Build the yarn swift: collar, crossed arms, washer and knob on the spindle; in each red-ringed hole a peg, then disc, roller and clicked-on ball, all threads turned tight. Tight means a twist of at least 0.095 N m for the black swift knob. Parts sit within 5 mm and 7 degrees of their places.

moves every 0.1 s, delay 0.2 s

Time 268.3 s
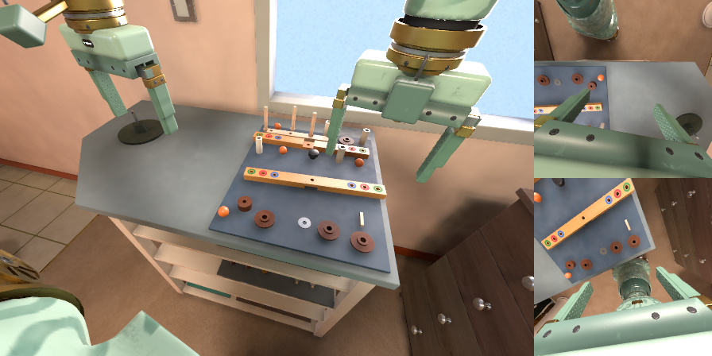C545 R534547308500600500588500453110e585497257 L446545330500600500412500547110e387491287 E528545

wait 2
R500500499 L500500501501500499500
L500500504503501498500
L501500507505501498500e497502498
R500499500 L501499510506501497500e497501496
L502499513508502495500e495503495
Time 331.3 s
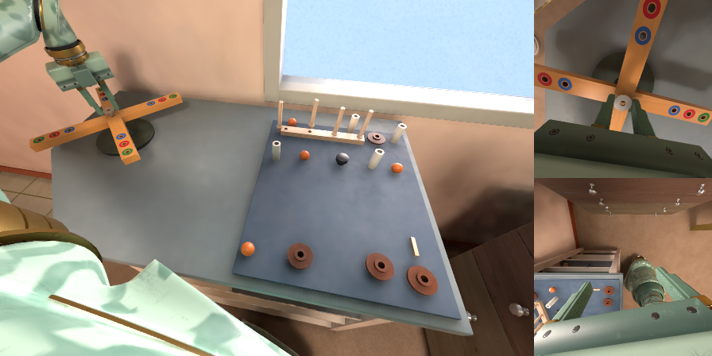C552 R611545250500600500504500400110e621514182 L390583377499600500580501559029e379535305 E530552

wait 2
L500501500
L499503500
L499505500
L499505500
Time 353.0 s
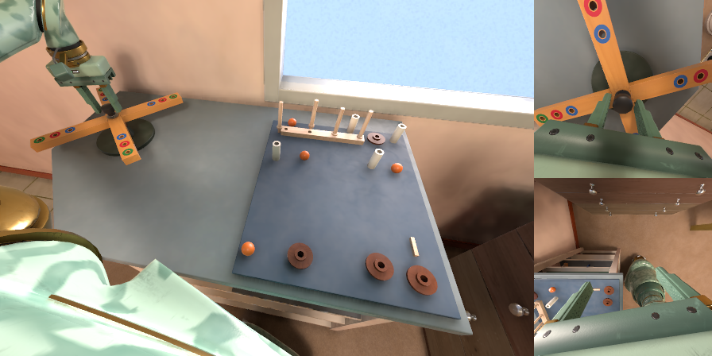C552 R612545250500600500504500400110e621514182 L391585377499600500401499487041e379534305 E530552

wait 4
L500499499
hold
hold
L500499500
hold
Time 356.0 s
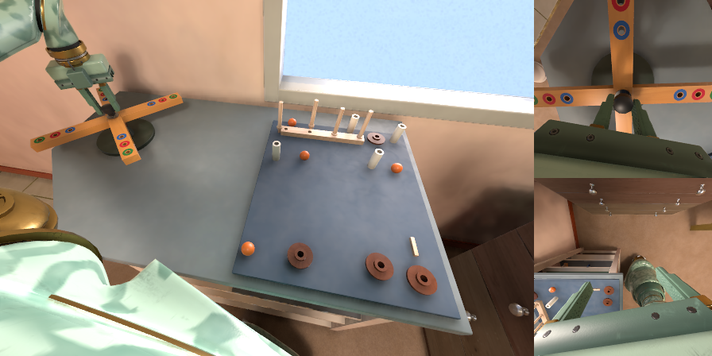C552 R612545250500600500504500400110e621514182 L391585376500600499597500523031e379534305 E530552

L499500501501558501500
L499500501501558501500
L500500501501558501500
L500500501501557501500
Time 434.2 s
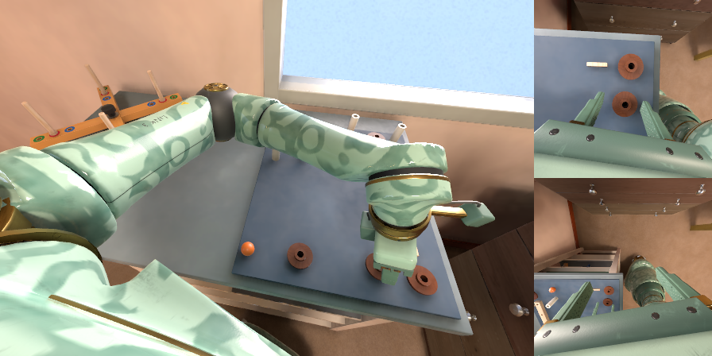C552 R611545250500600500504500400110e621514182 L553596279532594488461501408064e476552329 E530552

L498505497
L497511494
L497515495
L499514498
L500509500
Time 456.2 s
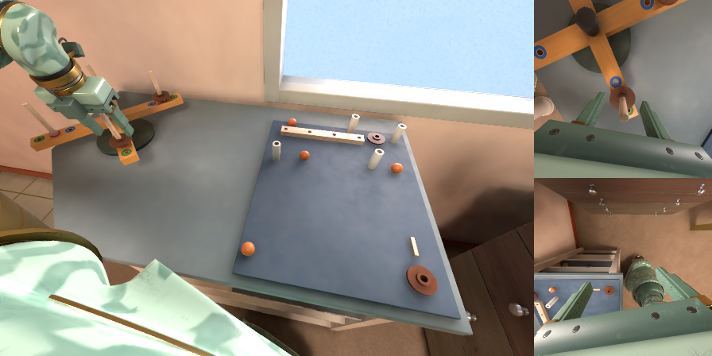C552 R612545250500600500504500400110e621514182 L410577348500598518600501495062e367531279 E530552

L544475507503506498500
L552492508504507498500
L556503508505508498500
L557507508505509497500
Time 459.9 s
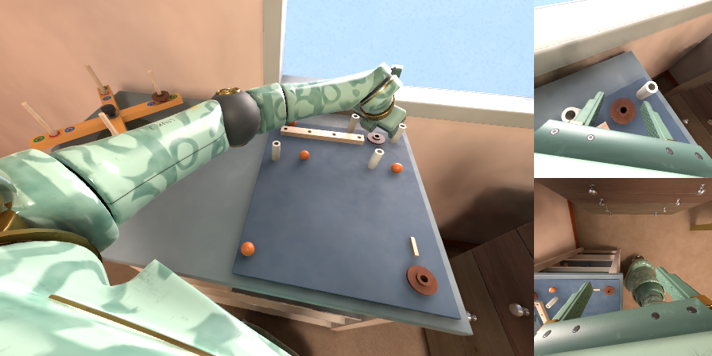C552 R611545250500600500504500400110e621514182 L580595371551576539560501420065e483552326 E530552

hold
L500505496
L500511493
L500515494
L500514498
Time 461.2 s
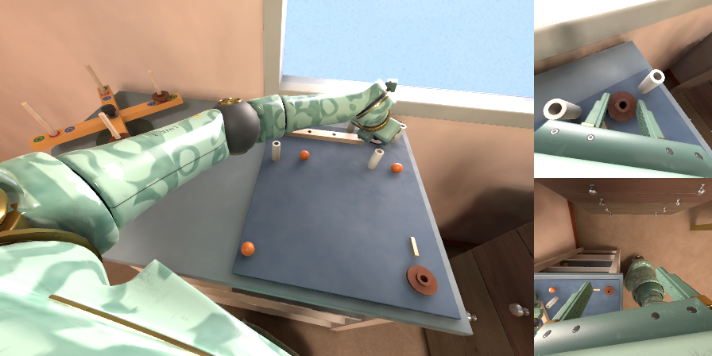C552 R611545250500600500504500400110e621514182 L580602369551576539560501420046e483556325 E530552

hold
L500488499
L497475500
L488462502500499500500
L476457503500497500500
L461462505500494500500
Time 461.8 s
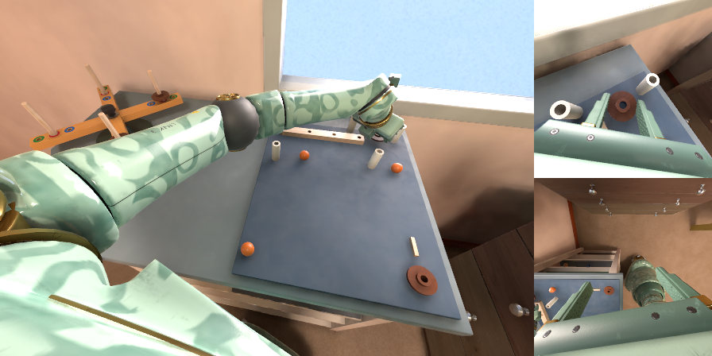C552 R611545250500600500504500400110e621514182 L580598369551576540560501420046e482554326 E530552

L450473507499493500500
L445480508499492500500
L444483508499492501500
L443484507500491501500
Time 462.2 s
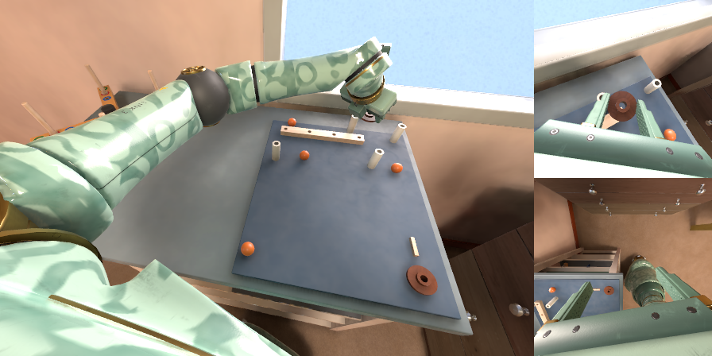C552 R611545250500600500504500400110e621514182 L566583371549576543566501425046e467547334 E530552

L443484507500491501500
L442484508499492501500
L442484509499492501500
L442485508500491500500
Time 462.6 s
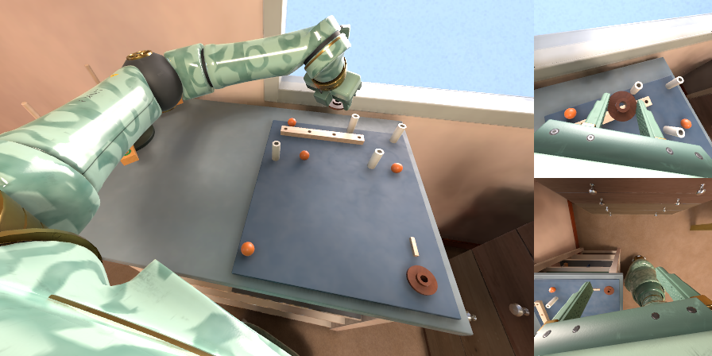C552 R611545250500600500504500400110e621514182 L543576375543576549575501433046e446543338 E530552

L441486508500491500500
L442487508499491500500
L442487508499491501500
L441488508500491501500
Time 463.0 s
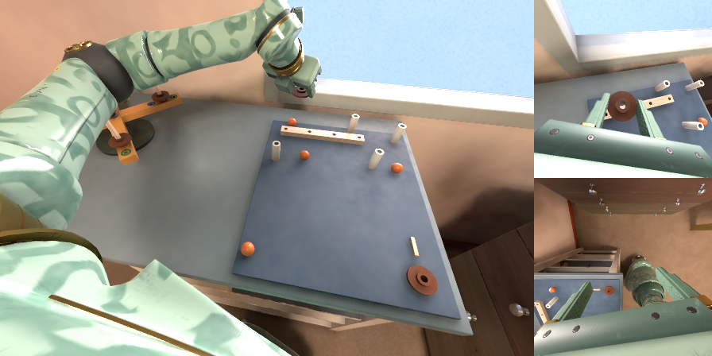C552 R611545250500600500504500400110e621514182 L519570378537576554582500443046e427540337 E530552

L441489507500491500500
L441490507500491500500
L441490508500491500500
L441491508500491501500
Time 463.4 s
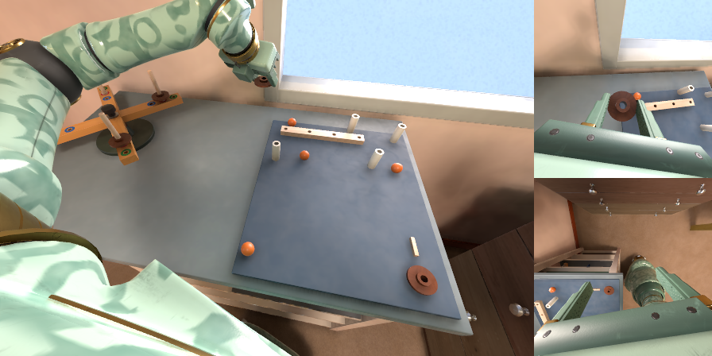C552 R611545250500600500504500400110e621514182 L495565382530576558589500454046e409537331 E530552

L442492507499492500500
L441493507500491500500
L441493508500491500500
L441494508500491501500
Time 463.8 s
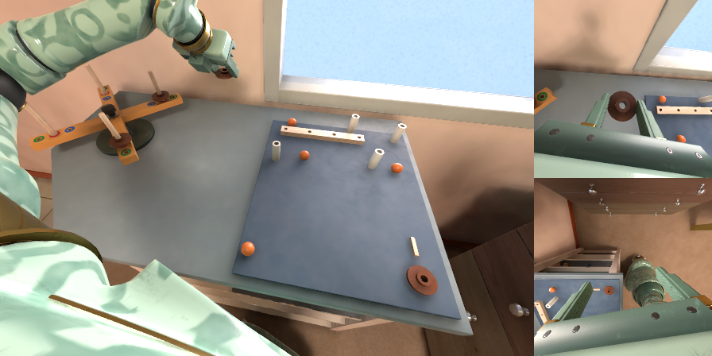C552 R611545250500600500504500400110e621514182 L470561385522576560594500465046e394536321 E530552

L441495507500491500500
L441496507500491500500
L441496507500491500500
L442497507500491500500
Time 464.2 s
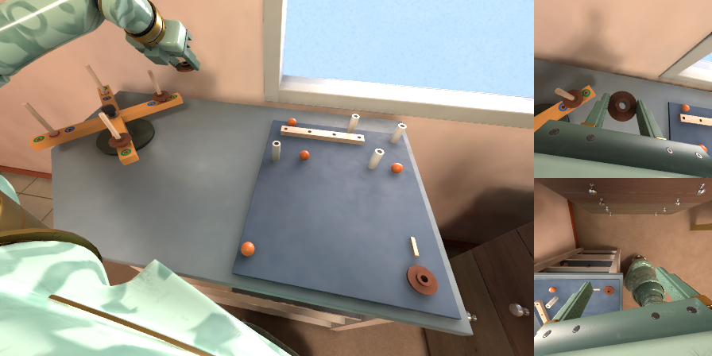C552 R611545250500600500504500400110e621514182 L446559389514576563597500477046e382534309 E530552

L441498507500491500500
L441498507500491501500
L441499507501491501500
L440500507501491500500e492502486
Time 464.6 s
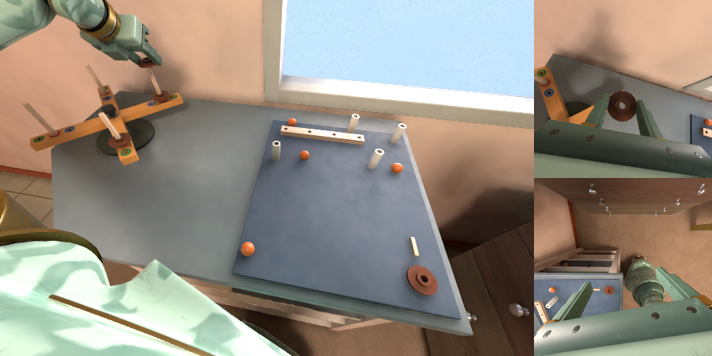C552 R611545250500600500504500400110e621514182 L421558392507577564599500490046e376533299 E530552

L441500506500491500500
L441499506500491500500
L445501506500492501500
L458505505501494501500
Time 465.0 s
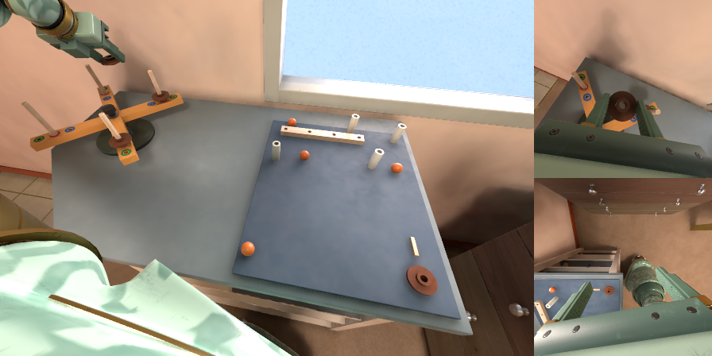C552 R612545250500600500504501400110e621514182 L397558396498577564600500502046e372533293 E530552

L475509503501496500500
L489507501500497500500
hold
L500500500
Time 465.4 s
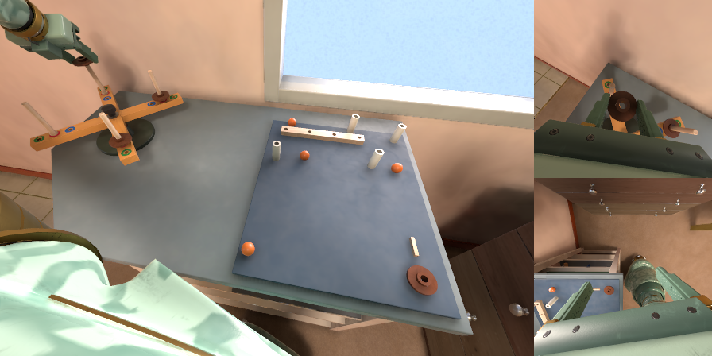C552 R612545250500600500504500400110e621514182 L380560398493576564599501511046e372532292 E530552

hold
hold
hold
hold
hold
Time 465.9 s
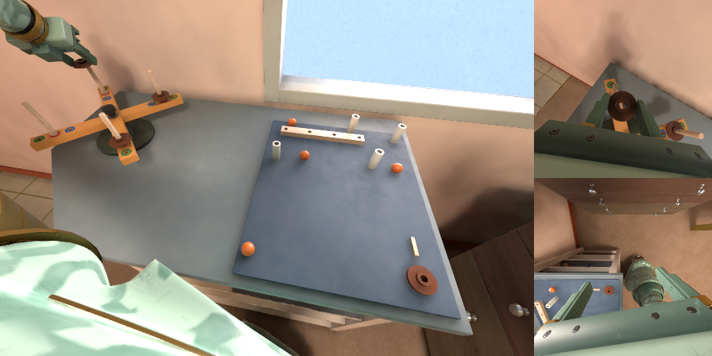C552 R612545250500600500504500400110e621514182 L378561398491577564599501512046e372532292 E530552

hold
L495500506
L491500514
L488501520
L487502520
L491503514
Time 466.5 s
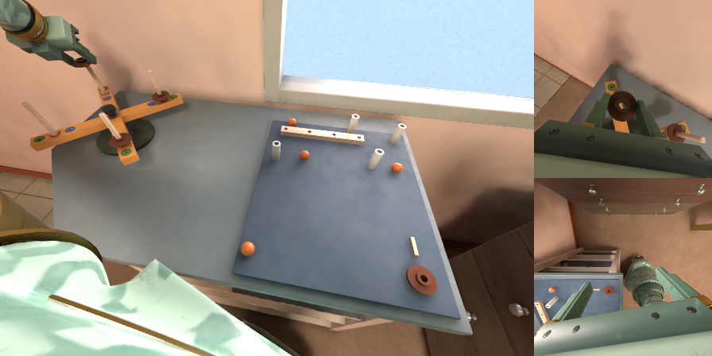C552 R612545250500600500504500400110e621514182 L376561401492577563599501512046e373533294 E530552

L495505507
L498507502
L499508500
L499508499
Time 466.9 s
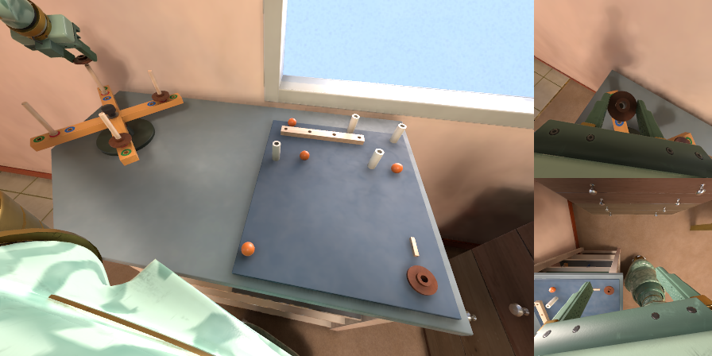C552 R612545250500600500504500400110e621514182 L373563407492577563599501512046e376533300 E530552

L499507499
L500505499
hold
L500500500
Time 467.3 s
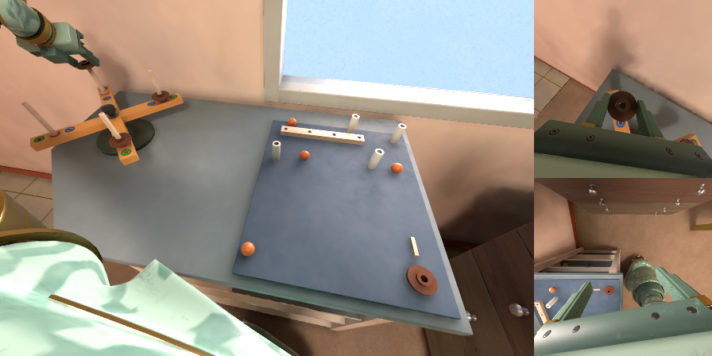C552 R612545250500600500504500400110e621514182 L372567407492577563599501512046e376533300 E530552

hold
L500500500
L500506500
L499514500
L498520500
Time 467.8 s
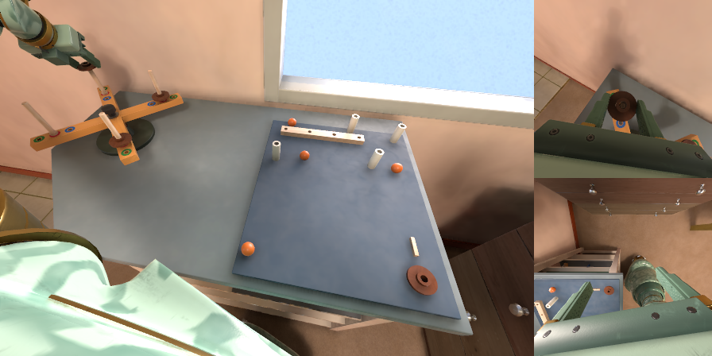C552 R612545250500600500504500400110e621514182 L372568408492577564599501512046e376533300 E530552

L498523500
L499524500
L499522500
L500519500
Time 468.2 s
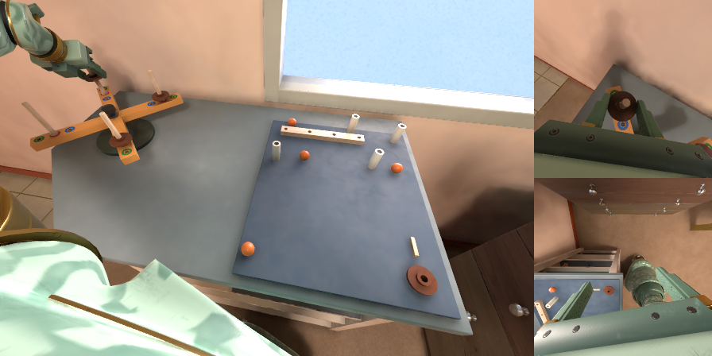C552 R612545250500600500504500400110e621514182 L372575408492577563599501512046e375534299 E530552

L500516500
L500510500
L499503500501500500516
hold
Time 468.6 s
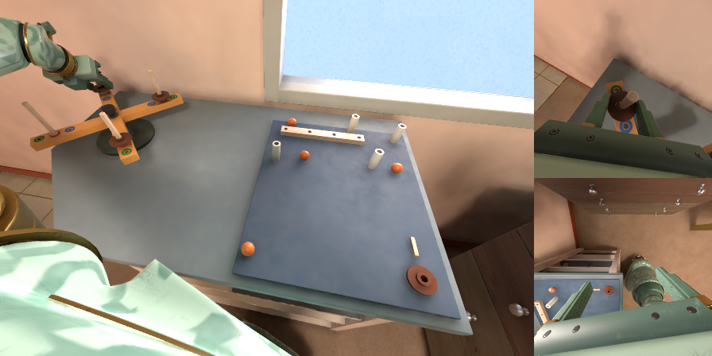C552 R612545250500600500504500400110e621514182 L372585408492577563599501512046e376535300 E530552

L499500499
hold
hold
hold
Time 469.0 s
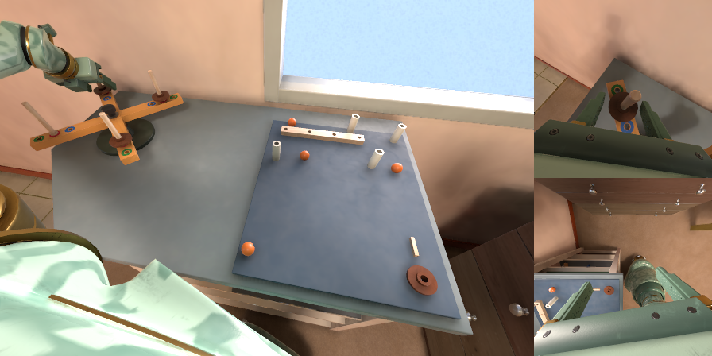C552 R612545250500600500504500400110e621514182 L372585408492576564599500512062e376535300 E530552

hold
L500499500
L501498500
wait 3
L500489499
L500476499
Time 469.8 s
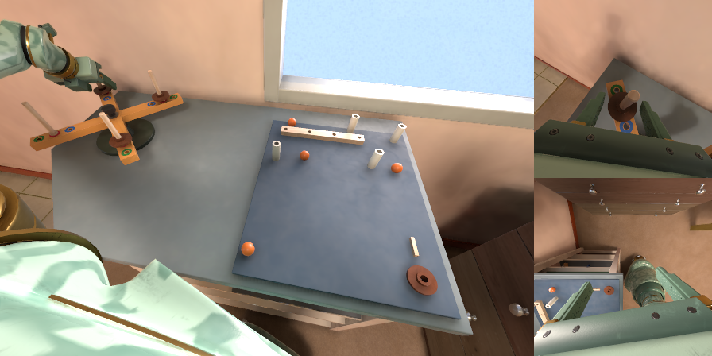C552 R612545250500600500504500400110e621514182 L372585408492576564599500512062e376535300 E530552

L501461499
L505452497499501500500
L515452491499505501500
L527459485499509502503e495499492
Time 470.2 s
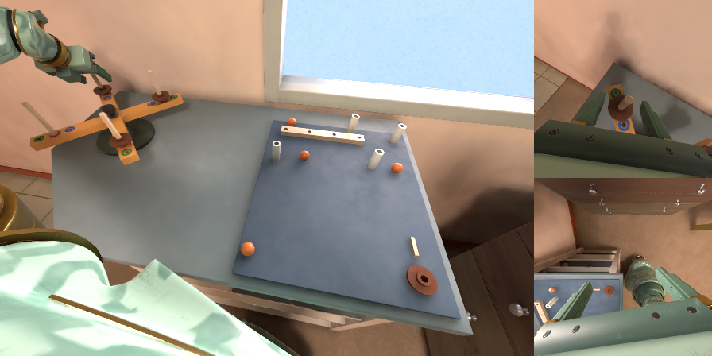C552 R612545250500600500504500400110e621514182 L372576408492576564599501512062e375534299 E530552

L538476478499512502500e493500487
L547491473498514502500e492499484
L550504471498516502500e492500484
L551508471498516502500
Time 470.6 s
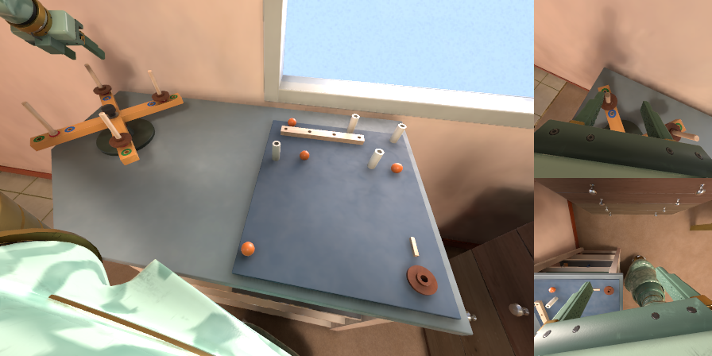C552 R612545250500600500504500400110e621514182 L380559403496577564600503504065e374533296 E530552

L551510471498516502500
L552511470498516502500
L552510469498517502500
L551510469497516502500
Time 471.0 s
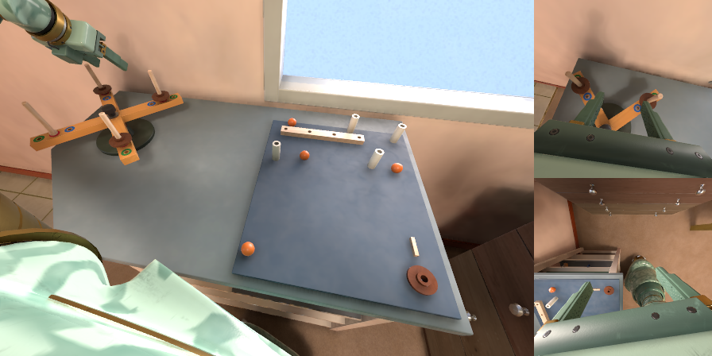C552 R611545250500600500504500400110e621514182 L403561390507578562598507480065e371532289 E530552

L551510469497516502500
L551511469498516502500e501502503
L551511469498517502500e503505508
L551510469497517502500
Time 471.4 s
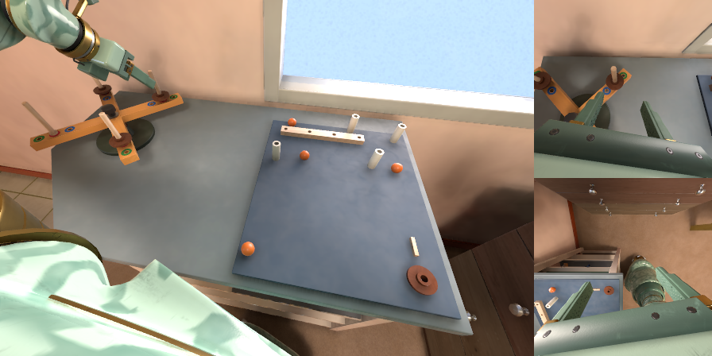C552 R611545250500600500504500400110e621514182 L423564377518580557590510458065e370531288 E530552

L551510468497516502500
L551511467498516502500
L551510468498516502500
L549509468498516502500
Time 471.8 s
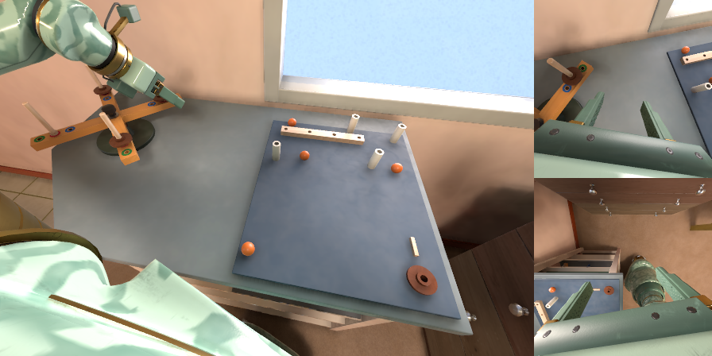C552 R612545250500600500504500400110e621514182 L444569364527583549578512438065e372533292 E530552

L549509467498516502500
L549509467498516502500
L549509468498516503500
L548509468498516503500
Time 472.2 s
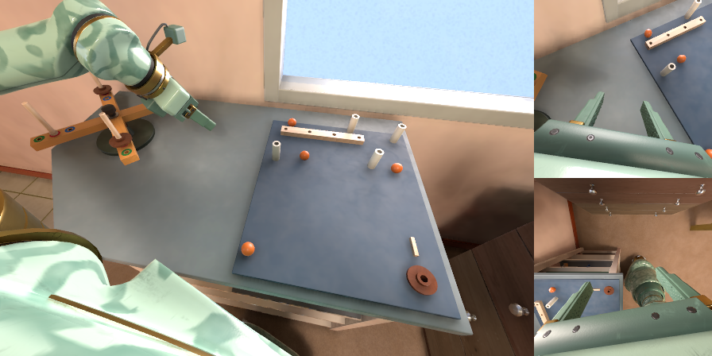C552 R612545250500600500504500400110e621514182 L464572351534585541562512422065e377534302 E530552

L547509467498515502500
L547509467498515502500e541505536
L547509467498516502500
L548508467498516503500
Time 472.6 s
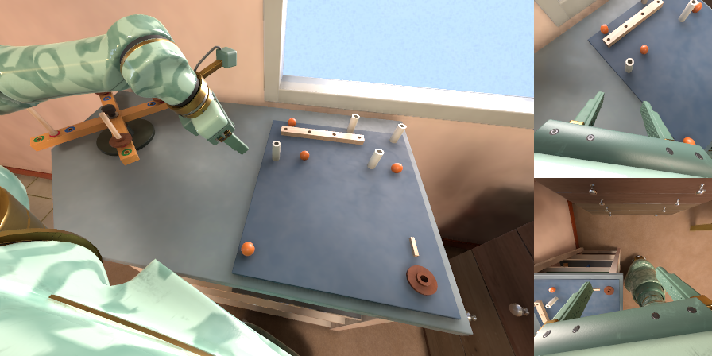C552 R612545250500600500504500400110e621514182 L484576337539587530542512410065e390537318 E530552

L547508467498515502500
L546508466498515502500
L546509466498516502500
L547508466498516502500
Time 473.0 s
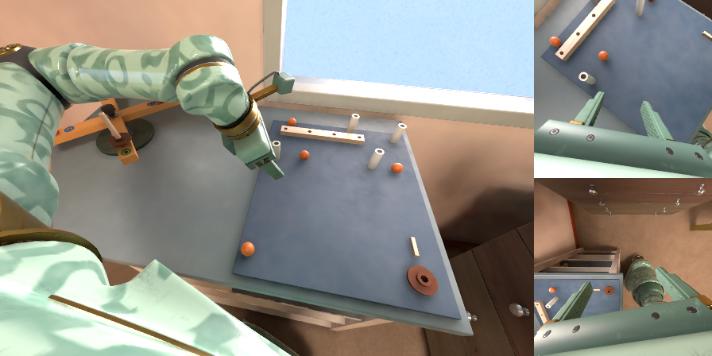C552 R611545249500600500504500400110e621514182 L504580323541589519521511403065e411539332 E530552

L546508467498515502500
L545508467498515502500
L545508466498515502500
L545508466498516502500
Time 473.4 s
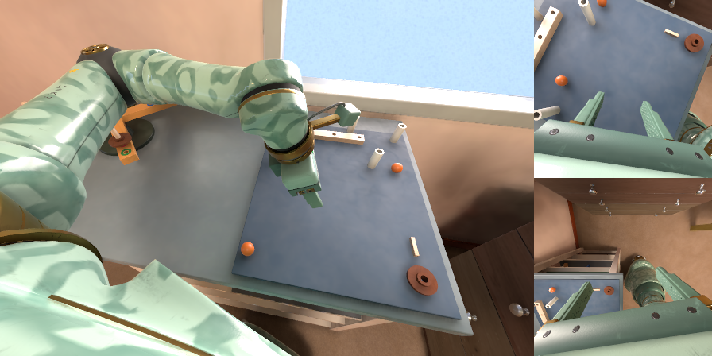C552 R611545249500600500504500400110e621514182 L523583309541591508498509400065e436542338 E530552

L546508466498516501500
L545508466498515501500
L545508466498515502500
L545508467499515502500
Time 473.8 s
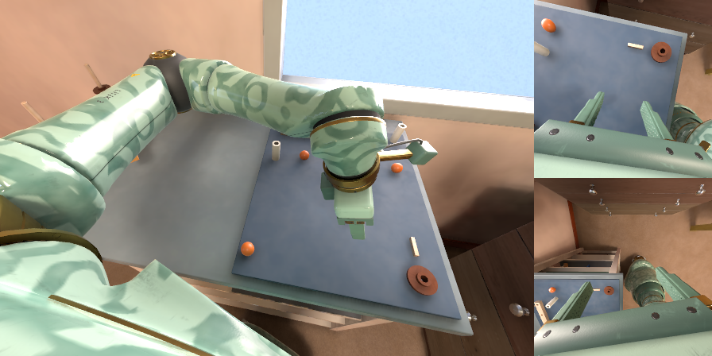C552 R611545249500600500504500400110e621514182 L542587294537593496476506403065e460543336 E530552

L545508468499515501500
L542508469498514501500
L530511478498510501500
L519513487499506500500
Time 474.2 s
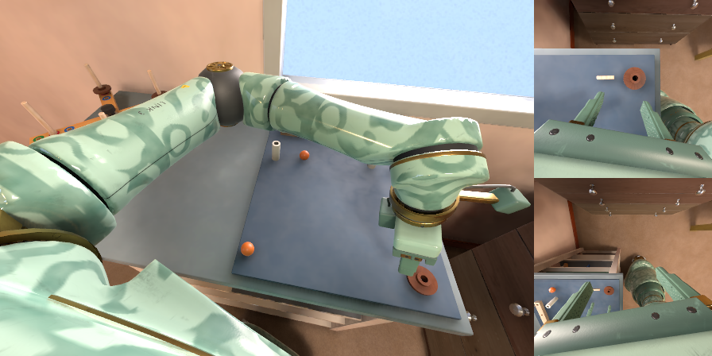C552 R611545249500600500504500400110e621514182 L558590281532594488457503410065e482544328 E530552

L508509496
L502503499500501499500
hold
hold
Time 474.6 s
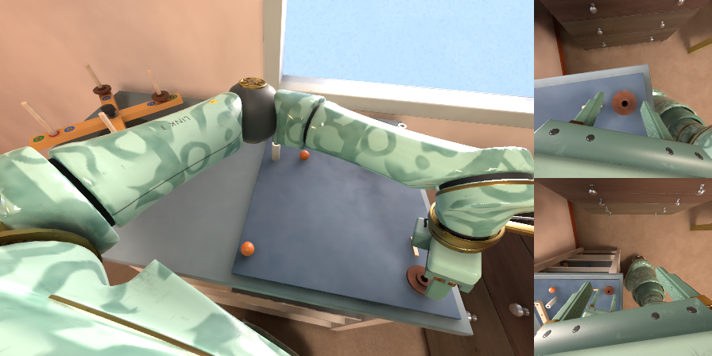C552 R611545249500600500504500400110e621514182 L570595273529594482446501416065e491546321 E530552

hold
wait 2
L498506497
L497513495
L497517496
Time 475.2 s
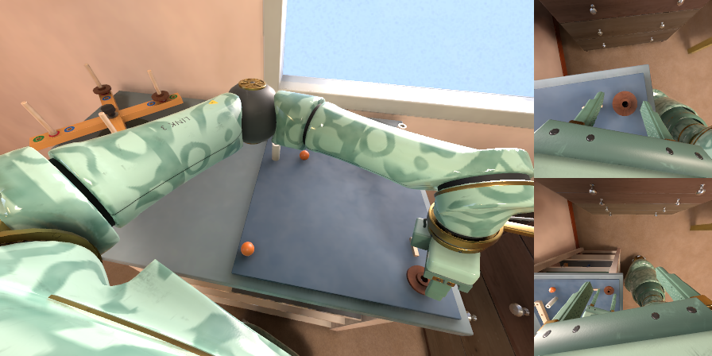C552 R611545249500600500504500400110e621514182 L570596273529594482445501416065e491547321 E530552

L498516498
L499510499
L500504500
hold
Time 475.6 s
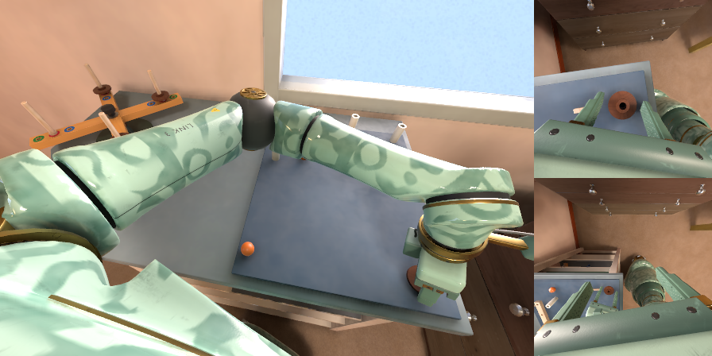C552 R611545249500600500504500400110e621514182 L569602271529594482445501416065e491550321 E530552

hold
L499500499500500500472
hold
hold
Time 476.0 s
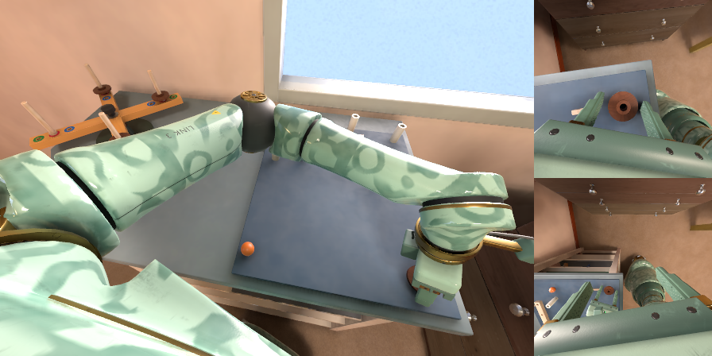C552 R611545249500600500504500400110e621514182 L569603271529594482445501416065e491551321 E530552

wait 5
L499500500
hold
hold
hold
L497490501500499500500
L493480505500497501500
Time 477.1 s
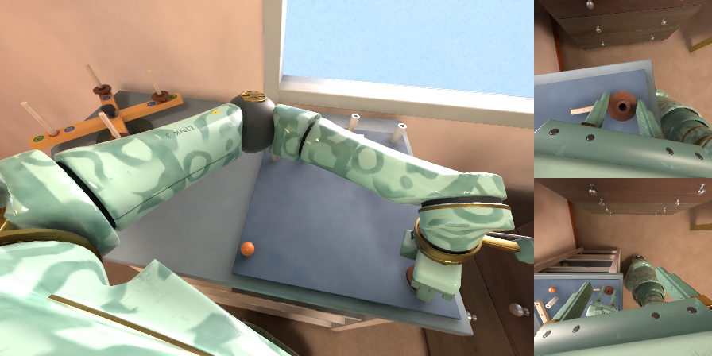C552 R611545249500600500504500400110e621514182 L569603271529594482445501416046e491551321 E530552

L480476516499491502500
L466480527499484503500
L459482534499481504500
L457483535499481505500
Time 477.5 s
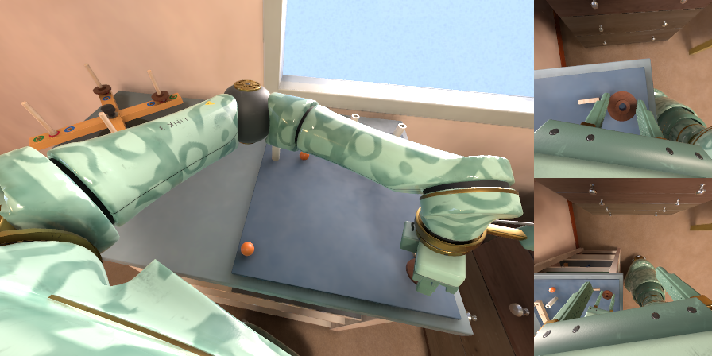C552 R611545249500600501504501400110e621514182 L565597274529594484450500413046e487547324 E530552

L457483534499481505500
L457483534500480505500
L457483534500480505500
L456483534499480505500
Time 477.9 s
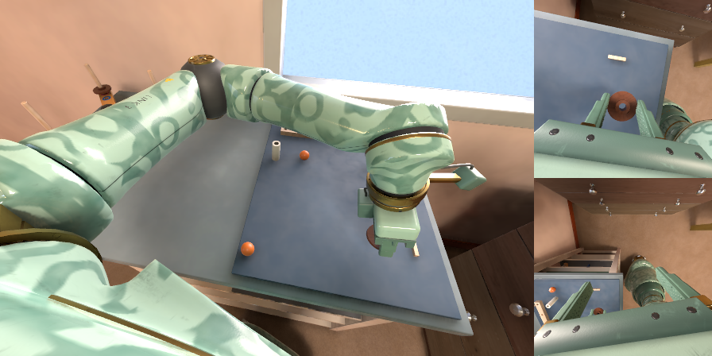C552 R611545249500600500504501400110e621514182 L548590289528595490476497403046e471542333 E530552

L456483533499480504500e454492508
L456483533500480504500
L455485532500480504500
L454485531500480504500
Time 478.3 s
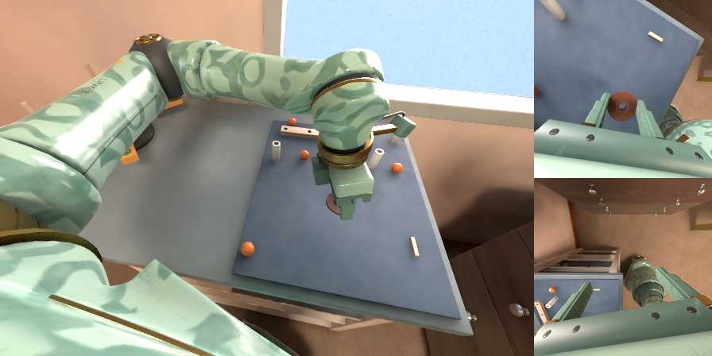C552 R611545249500600500504501400110e621514182 L531583303525597497505495400046e452538338 E530552

L453485530500480504500
L453486528500480504500
L453487526500480503500
L452487526500480503500
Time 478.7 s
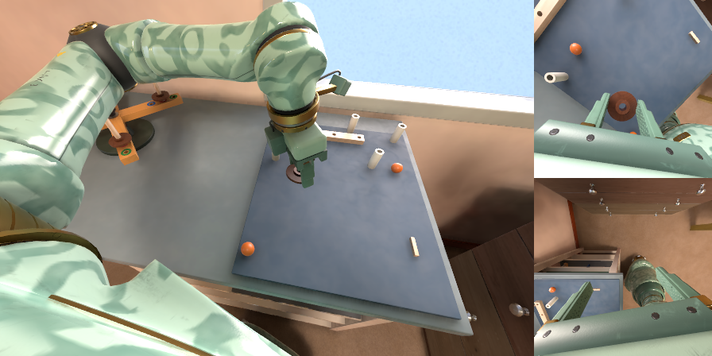C552 R611545250500600500504500400110e621514182 L512577316520598503533496406046e432534338 E530552

L451488525500480503500
L451488524501480503500
L451489522501480502500
L450490521501480502500
